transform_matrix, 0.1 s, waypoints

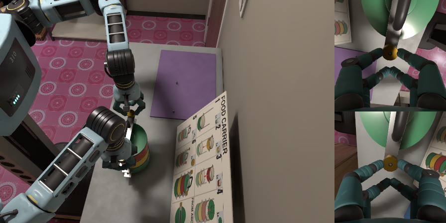R 454 -176 199, 0 0 -100, 98 18 0, 20, tips 18 -17 130, 19 19 130, -19 6 126, -19 -5 127. L 448 21 198, 0 0 -100, -98 -19 0, 20, tips 18 18 130, 19 -19 131, -19 -6 126, -19 6 127. Base. Camera 617 -453 916, -5 55 -83, 100 9 0
right matrix: -0.177 0.984 0.003 0.454 0.984 0.177 0.000 -0.176 -0.001 0.003 -1.000 0.199; gripper: 0.020; thumb: 0.018 -0.017 0.130; index: 0.019 0.019 0.130; middle: -0.019 0.006 0.126; ring: -0.019 -0.005 0.127
left matrix: 0.185 -0.983 -0.001 0.448 -0.983 -0.185 0.001 0.021 -0.001 0.001 -1.000 0.198; gripper: 0.020; thumb: 0.018 0.018 0.130; index: 0.019 -0.019 0.131; middle: -0.019 -0.006 0.126; ring: -0.019 0.006 0.127
base: 0.000 0.000 0.000

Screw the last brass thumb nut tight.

right matrix: 0.579 0.815 0.001 0.441 0.815 -0.579 -0.001 -0.172 0.000 0.002 -1.000 0.198; gripper: 0.005; thumb: 0.018 -0.008 0.127; index: 0.019 0.004 0.125; middle: -0.019 0.004 0.126; ring: -0.019 -0.004 0.126
left matrix: -0.583 -0.813 -0.003 0.462 -0.813 0.583 -0.006 0.017 0.006 -0.001 -1.000 0.198; gripper: 0.005; thumb: 0.018 0.007 0.127; index: 0.019 -0.002 0.125; middle: -0.019 -0.002 0.126; ring: -0.019 0.002 0.125
base: 0.000 -0.001 0.000
